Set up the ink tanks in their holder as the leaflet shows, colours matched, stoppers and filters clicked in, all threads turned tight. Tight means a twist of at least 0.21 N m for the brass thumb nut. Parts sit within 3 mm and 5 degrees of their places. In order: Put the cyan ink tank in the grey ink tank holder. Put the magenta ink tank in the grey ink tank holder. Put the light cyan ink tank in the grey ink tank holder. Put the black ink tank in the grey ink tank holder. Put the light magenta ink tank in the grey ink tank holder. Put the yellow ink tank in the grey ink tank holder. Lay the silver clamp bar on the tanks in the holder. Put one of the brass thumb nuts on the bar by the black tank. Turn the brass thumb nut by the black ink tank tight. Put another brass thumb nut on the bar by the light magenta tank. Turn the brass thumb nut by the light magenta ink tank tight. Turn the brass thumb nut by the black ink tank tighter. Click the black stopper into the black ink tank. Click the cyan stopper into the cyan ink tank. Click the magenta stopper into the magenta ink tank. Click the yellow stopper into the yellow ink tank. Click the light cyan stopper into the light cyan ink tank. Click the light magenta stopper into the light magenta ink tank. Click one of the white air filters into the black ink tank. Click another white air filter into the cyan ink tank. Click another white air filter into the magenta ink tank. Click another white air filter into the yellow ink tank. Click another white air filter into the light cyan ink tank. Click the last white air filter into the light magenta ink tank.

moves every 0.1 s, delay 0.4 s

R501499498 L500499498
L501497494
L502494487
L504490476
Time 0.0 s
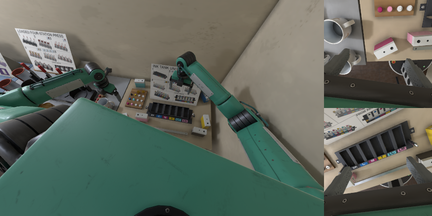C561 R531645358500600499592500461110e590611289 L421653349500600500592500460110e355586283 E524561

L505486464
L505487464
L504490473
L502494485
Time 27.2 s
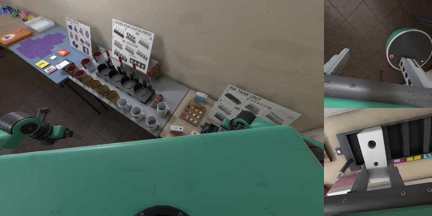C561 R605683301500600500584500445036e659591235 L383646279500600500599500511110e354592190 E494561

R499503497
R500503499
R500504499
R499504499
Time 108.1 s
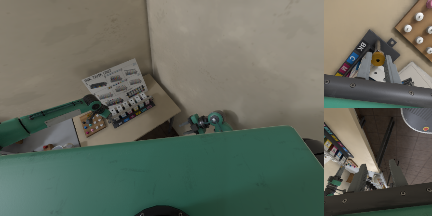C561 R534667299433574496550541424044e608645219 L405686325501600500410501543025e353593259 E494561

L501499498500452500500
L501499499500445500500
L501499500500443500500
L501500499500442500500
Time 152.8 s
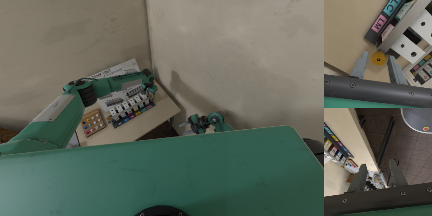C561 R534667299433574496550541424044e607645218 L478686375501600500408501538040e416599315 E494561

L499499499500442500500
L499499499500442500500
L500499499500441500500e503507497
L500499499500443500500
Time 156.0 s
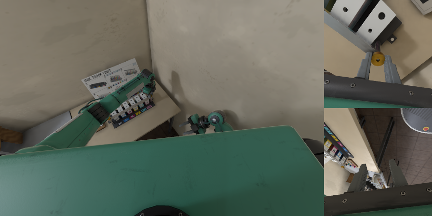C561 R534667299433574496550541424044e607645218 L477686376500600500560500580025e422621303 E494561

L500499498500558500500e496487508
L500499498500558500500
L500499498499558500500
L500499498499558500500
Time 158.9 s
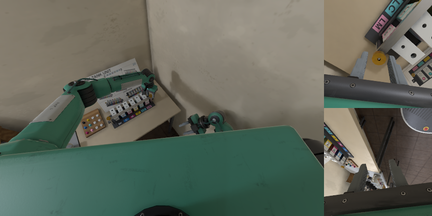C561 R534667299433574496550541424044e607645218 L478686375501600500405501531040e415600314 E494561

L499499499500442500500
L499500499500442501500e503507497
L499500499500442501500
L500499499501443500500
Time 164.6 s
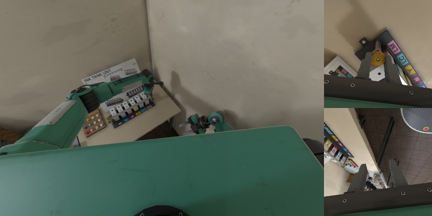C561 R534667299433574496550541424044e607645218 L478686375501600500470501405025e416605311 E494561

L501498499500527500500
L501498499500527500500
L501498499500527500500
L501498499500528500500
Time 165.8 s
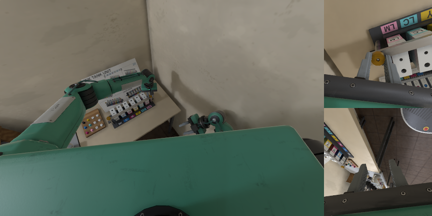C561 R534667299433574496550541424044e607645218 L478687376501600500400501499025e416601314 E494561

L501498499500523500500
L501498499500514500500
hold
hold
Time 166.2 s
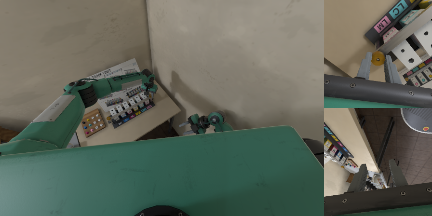C561 R534667299433574496550541424044e607645218 L478687375500600500408501539025e416599315 E494561

L500498499500500500515
L500498499500496500500
L500498499500481500500
L499499498500464500500e501503499
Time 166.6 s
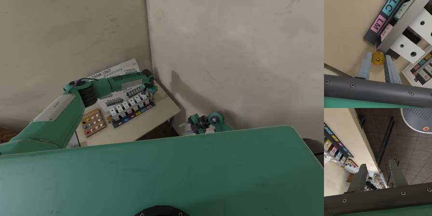C561 R534667299433574496550541424044e607645218 L478687376500600500413500550025e416598315 E494561

L499500498501452500500
L499500499501446500500
L499500499500443500500
L499499499500443500500e502506497
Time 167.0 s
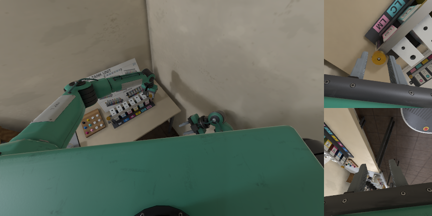C561 R533667299433574496550541424044e607645218 L478686375500600499403501523040e416599315 E494561

L500499499501448500500
L499499499501457500460
L499499498500474500500
L499499499500490500500
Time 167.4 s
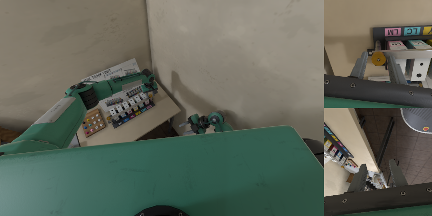C561 R534667299433574496550541424044e607645218 L478686376501600500419500442040e416602313 E494561

hold
hold
L500499499
hold
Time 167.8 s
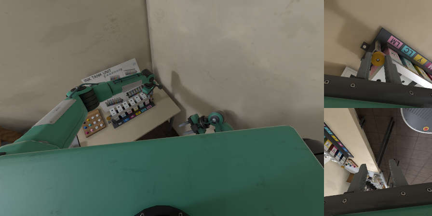C561 R534667299433574496550541424044e607645218 L478686375501600500450500414025e416604312 E494561

L500499499500500500500
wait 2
L500499500500511500500
L500499500500523500500
L500499500500528500500
L500499500500528500500e501493504
L500499500500521500500
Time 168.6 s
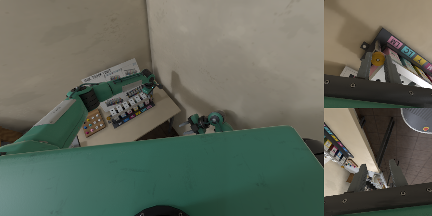C561 R534667299433574496550541424044e607645218 L478686375501600500448500414025e416604312 E494561

L500499500500514500500
L500499500500511500500
L500499500500511500500
L500499500500511500500
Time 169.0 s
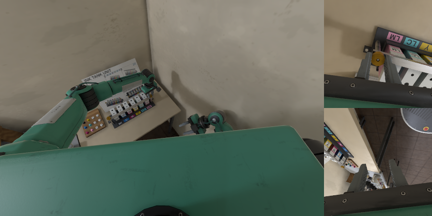C561 R534667299433574496550541424044e607645218 L478686376500600500420500440025e416602313 E494561

L500499499500500500500
hold
hold
hold
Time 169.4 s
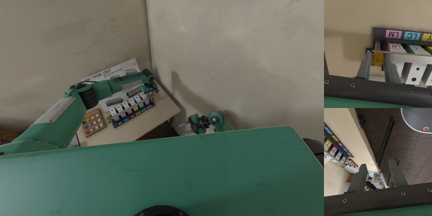C561 R534667299433574496550541424044e607645218 L478686376500600499412500452025e416602314 E494561

hold
L500499499500499500513
hold
hold
hold
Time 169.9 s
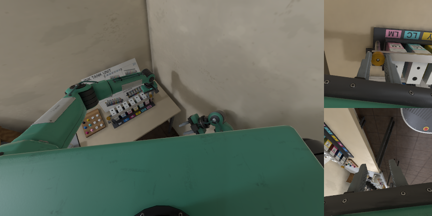C561 R534667299433574496550541424044e607645218 L478686375500600499413500451025e416602313 E494561

L499498499
L498493498
L497485498
L488484492500501500500
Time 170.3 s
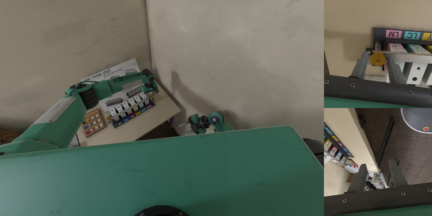C561 R534667299433574496550541424044e607645218 L478686375500600499413500451038e416602313 E494561

L473489482500502500503
L459495472500503500500
L449499465500503499500e446495477
L445500462500503499500
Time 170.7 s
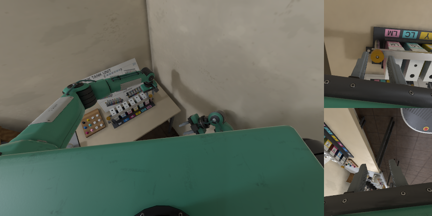C561 R533667299433574496550541424044e607645218 L476682374500600499413500451038e411600313 E494561

L444500462500504500500
L444501462500504500500
L445500461499503500500
L445500461499504500500
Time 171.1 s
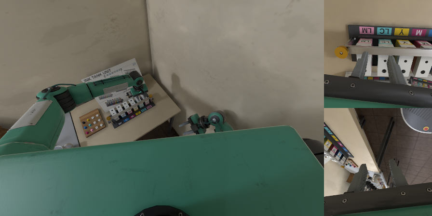C561 R534667299433574496550541424044e608645218 L456680360501600500411501455038e389597303 E494561

L444500461500504500500e459483459
L445500462500503500500
L447500463499503500500
L457500469499503500500
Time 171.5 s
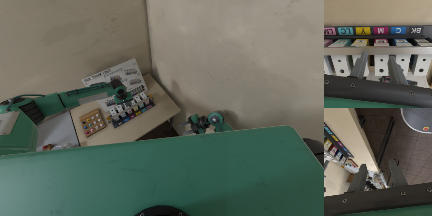C561 R534667299433574496550541424044e608645218 L432681343501600500408501460041e367593285 E494561

L469499478
L483499488500501500500
hold
hold
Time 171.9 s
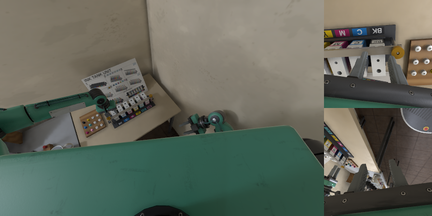C561 R534667299433574496550541424044e608645219 L410681328501600500406501465041e353586266 E494561

L501499499
hold
L501502499
L502507499500501501500
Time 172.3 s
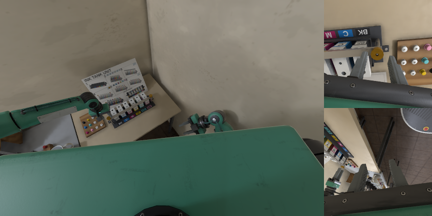C561 R534667299433574496550541424044e608645219 L405681325501600500406501466041e351584262 E494561

L502511499
L502511499
L501507499
L500502499
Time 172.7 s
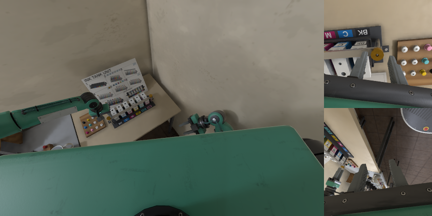C561 R534667299433574496550541424044e608645219 L405682325501600500406501466041e351585263 E494561

hold
L501499499500500500460
L501499499
hold
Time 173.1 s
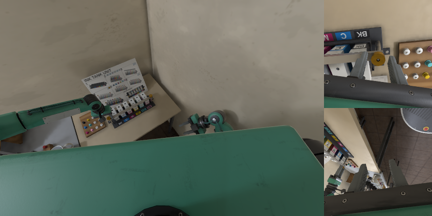C561 R534667299433574496550541424044e608645219 L405686325500600500406500467041e352587263 E494561

hold
hold
hold
L500499499500514500500
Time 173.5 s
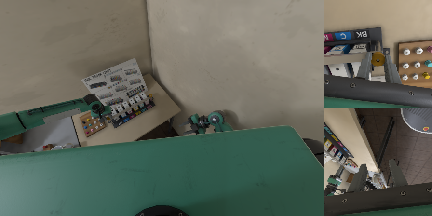C561 R534667299433574496550541424044e608645219 L405686324500600500406500466025e352587264 E494561

L500499499500530500500
L500499499500539500500
L501499499500541500500
L501499499500536500500e501494506
L501499499499526500500
L501499499499514500500
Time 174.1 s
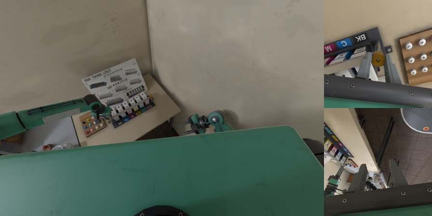C561 R534667299433574496550541424044e608645219 L405686324500600500400500503025e352586264 E494561

hold
hold
L501499499500500500515
L501499499500496500500
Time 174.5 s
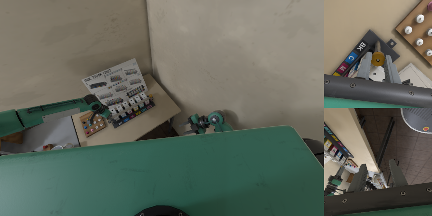C561 R534667299433574496550541424044e608645219 L405686324500600500409500542025e352584266 E494561

L501499499500481500500
L500499499500464500500
L500499499500451500500
L500499499500445500500
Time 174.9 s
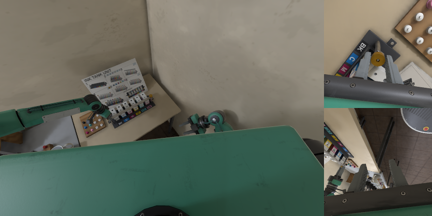C561 R534667299433574496550541424044e608645219 L405686324500600500409500540040e352584266 E494561

L501499499501442500500e500505497
L501499499501442501500
L501499500500443501500
L501499499500443500500
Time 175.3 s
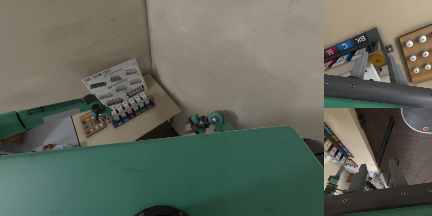C561 R534667299433574496550541424044e608645219 L405686324501600500404501474040e352587263 E494561

L501499499500442500500
L500499499500441500500e501505497
L501499499500442500500
L501499499500442500500
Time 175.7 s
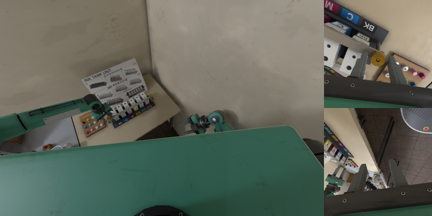C561 R534667299433574496550541424044e608645219 L405686325500600500458500409040e352589262 E494561

L501500499500443501500
L500499499500442501500
L501499499501442500500e501505497
L501499499501443500500
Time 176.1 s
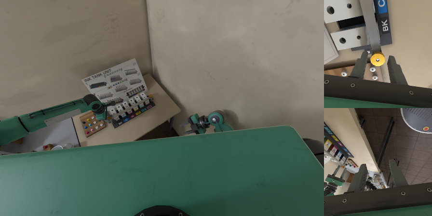C561 R534667299433574496550541424044e608645219 L405686325501600500544499410040e353592259 E494561

L501499499500442500500
L501499499500442500500
L501499499500442500500
L501499499500442500500e502507497
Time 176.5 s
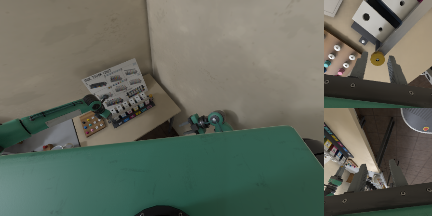C561 R534667299433574496550541424044e608645219 L405686324501600500597499477040e353595257 E494561

L500499499500443501500
L500499500500442501500
L501500499500442500500
L501499499501443500500e502506496
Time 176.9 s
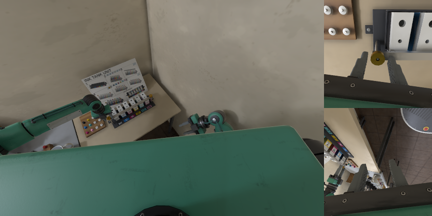C561 R534667299433574496550541424044e608645219 L405686324501600500579500561040e354599255 E494561

L501499499501451500500
L500499499500462500460
L501500499500477500500
L501499499500492501500
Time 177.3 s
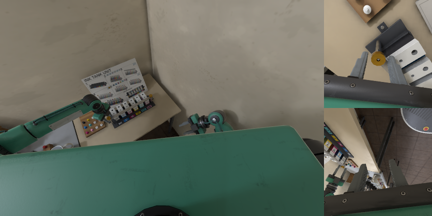C561 R534667299433574496550541424044e608645219 L405686325501600500504500600040e355602253 E494561

L501499498500498500500
hold
hold
L500499498500517500500
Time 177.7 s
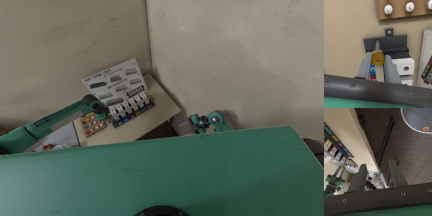C561 R534667299433574496550541424044e608645219 L405686325500600500466500594025e356604252 E494561

L500499498500535500500
L500499498500546500500
L500499498500552500500e497490507
L500499498500554500500
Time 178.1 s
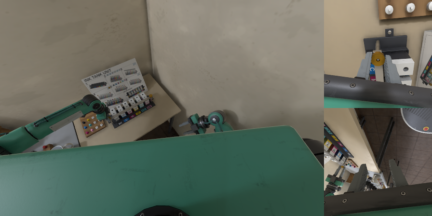C561 R534667299433574496550541424044e608645218 L405686325501600500475500597025e355604252 E494561

L500499498500552500500
L500499498500543500500
L500499498500533500500
L500499499500529500500
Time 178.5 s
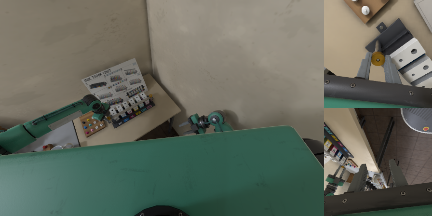C561 R534667299433574496550541424044e608645219 L405686325501600500546500589025e354600254 E494561

L500499499500528500500
L500499499500528500500
L500499499500528500500
L500499499500528500500e499494505
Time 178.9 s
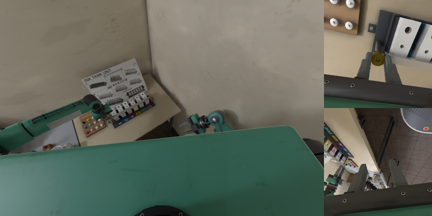C561 R534667299433574496550541424044e608645218 L405686325501600500586500552025e354598255 E494561

L500499499500527500500
L500499499500520500500
L500499499500513500500
L500499499500510500500
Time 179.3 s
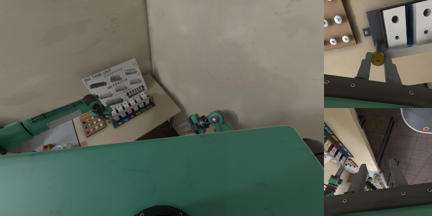C561 R534667299433574496550541424044e608645219 L405686325501600500599499512025e353597256 E494561

L500499499500510500500
L500499499500510500500
L501499499500510500500
L501499499500510500500
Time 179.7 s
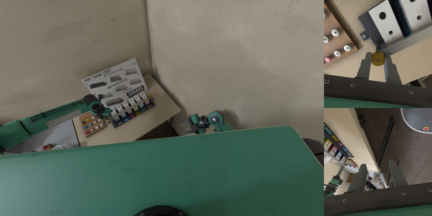C561 R534667299433574496550541424044e608645219 L405686325501600500599500489025e353596257 E494561

L501499499500509500500
L501499499500509500500
L501499499500510500500
L501499499500510500500
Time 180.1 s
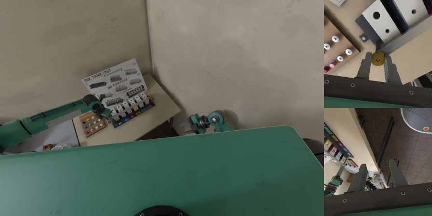C561 R534667299433574496550541424044e608645219 L405686325500600500597500475025e353595257 E494561

L501499499500511500500
L501499499500518500500
L501499499500524500500
L501499499500520500500
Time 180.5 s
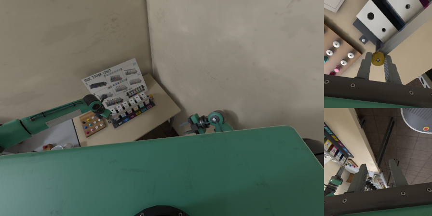C561 R534667299433574496550541424044e608645219 L405686325500600500593500464025e353595258 E494561

L501499499500513500500
L501499499500511500500
L501499499500510500500
L501499499500510500500
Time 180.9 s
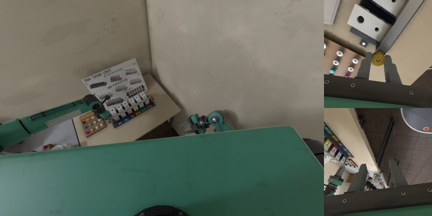C561 R534667299433574496550541424044e608645219 L405686325500600500579500439025e353594258 E494561

L501499499500510500500
L501499499500510500500
L501499499500510500500e500496504
L501499499500510500500
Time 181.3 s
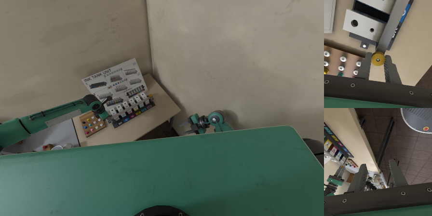C561 R534667299433574496550541424044e608645219 L405686325500600500569500428025e353594258 E494561

L501499499500500500500
hold
hold
hold
